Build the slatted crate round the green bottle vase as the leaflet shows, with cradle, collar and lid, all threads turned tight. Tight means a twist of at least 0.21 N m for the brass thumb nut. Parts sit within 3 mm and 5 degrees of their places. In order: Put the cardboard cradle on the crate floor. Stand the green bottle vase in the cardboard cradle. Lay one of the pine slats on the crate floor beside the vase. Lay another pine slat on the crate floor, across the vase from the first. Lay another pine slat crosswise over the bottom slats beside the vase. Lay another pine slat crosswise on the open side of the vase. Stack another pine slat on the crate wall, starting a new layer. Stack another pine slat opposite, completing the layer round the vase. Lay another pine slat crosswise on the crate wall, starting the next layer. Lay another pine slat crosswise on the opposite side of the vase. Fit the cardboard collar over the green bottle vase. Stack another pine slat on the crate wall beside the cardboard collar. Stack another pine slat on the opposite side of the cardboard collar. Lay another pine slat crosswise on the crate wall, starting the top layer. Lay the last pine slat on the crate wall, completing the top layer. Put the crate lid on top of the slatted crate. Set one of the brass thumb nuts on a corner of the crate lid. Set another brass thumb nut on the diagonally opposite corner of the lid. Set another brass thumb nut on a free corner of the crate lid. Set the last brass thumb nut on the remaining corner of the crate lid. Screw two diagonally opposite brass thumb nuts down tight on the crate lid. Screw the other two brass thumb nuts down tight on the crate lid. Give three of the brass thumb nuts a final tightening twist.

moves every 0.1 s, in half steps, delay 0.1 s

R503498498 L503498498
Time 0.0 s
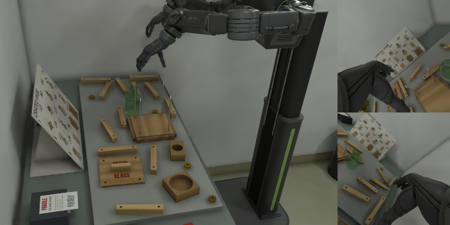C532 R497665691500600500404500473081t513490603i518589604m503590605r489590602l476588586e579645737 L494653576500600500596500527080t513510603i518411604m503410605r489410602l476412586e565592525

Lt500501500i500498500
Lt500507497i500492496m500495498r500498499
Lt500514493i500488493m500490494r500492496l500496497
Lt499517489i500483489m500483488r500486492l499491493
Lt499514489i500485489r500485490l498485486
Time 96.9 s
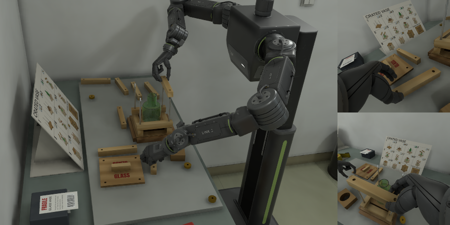C532 R505681603522586454404512476017t512522604i521552605m505553605r492536547l482535543e523631704 L500720518498593536600500505036t512485605i520436605m506436606r492466556l482467550e582637479

hold
hold
hold
R502500499500498500500
R500498500500496500500
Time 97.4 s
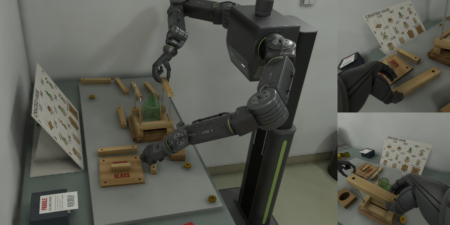C532 R505681603522586454404512476017t512522604i521551605m505552605r492536547l482535543e523631704 L500720518498593536600500505036t512485605i520436605m506436606r492466556l482467550e582637479

R500498500500494500500
R501500502500494500500
R503500501500494500500
R503500501500494500500
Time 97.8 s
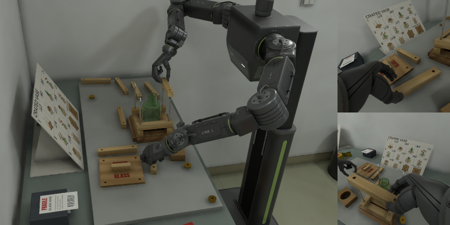C532 R505681603524586454404512473017t513522605i521552605m505552605r492536547l482535543e523631705 L500720518498593536600500505036t512485605i520436605m506436606r492466556l482467550e582637479

R503498501500498500500
R503498501500502500500
hold
hold
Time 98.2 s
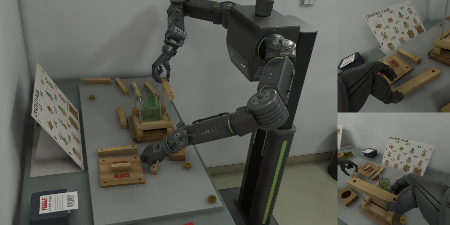C532 R505681603524586454405512473017t513522605i521552605m505552605r492536547l482535543e523631705 L500720518498593536600500505036t512485605i520436605m506436606r492466556l482467550e582637479

hold
hold
R501510502497500502500e501502497
R501522502495500506500t504519494e503510501
R501546502e502522499
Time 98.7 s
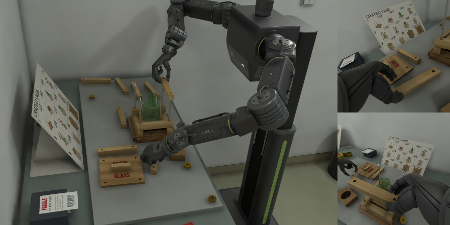C532 R505683603523585453404511473017t513522605i521552605m505552605r492536547l482535543e523631705 L500720518498593536600500505036t512485605i520436605m506436606r492466556l482467550e582637479

R504568502e501538494
R503588501e498546489
R503598501e498552487
R503598501e498550487
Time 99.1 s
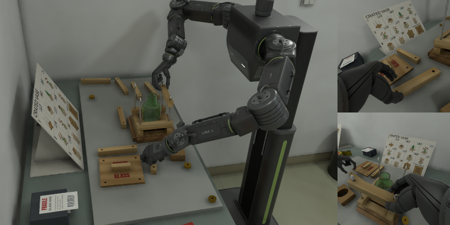C532 R505695603522585452404509473017t513522604i521551605m505552605r492536547l482535543e523637704 L500720518498593536600500505036t512485605i520436605m506436606r492466556l482467550e582637479

R504590502498502501500e500548486
R504574502
R504556502
R503534501498500501500
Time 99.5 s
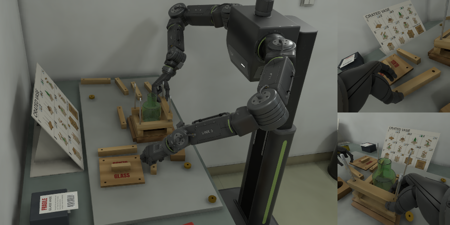C532 R505707603521585452404509473017t513522604i521552605m505552605r492536547l482535543e523644702 L500720518498593536600500505036t512485605i520436605m506436606r492466556l482467550e582637479

hold
R501506502
hold
hold
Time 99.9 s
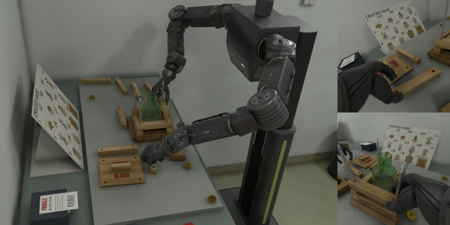C532 R505710603521585451404508473017t513522604i521552605m505552605r492536547l482535543e524645702 L500720518498593536600500505036t512485605i520436605m506436606r492466556l482467550e582637479

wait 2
Rt501510498i498495499m500496499
Rt499500500i500499500m500499500
Rt500499500i500501500m500501500
Rt500499500i500501500m500502500
Rt501499500i500502500m500503500
